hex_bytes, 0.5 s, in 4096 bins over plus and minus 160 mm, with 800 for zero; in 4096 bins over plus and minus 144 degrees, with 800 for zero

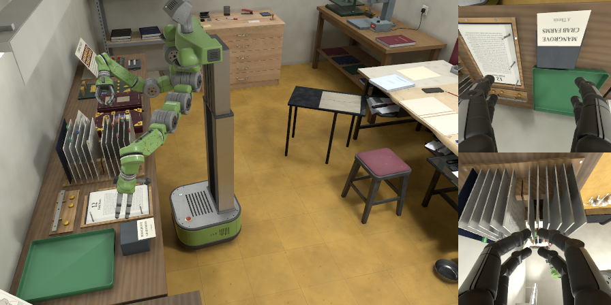R -676 938 1770, 12 66 -74, 98 1 17, 9, tips 18 -13 147, 18 13 147, -18 12 146, -18 -13 147. L -436 1008 1078, -32 94 9, 18 16 -97, 126, tips 18 74 147, 18 -74 147, -18 -74 147, -18 74 147. Base. Camera 1208, -1 58 81, 100 1 0

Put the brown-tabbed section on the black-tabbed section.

A308219D97EA8207F4EDA800800800800800800800800800800800800800800800800800800000800800800800800800800800800800800800800800800
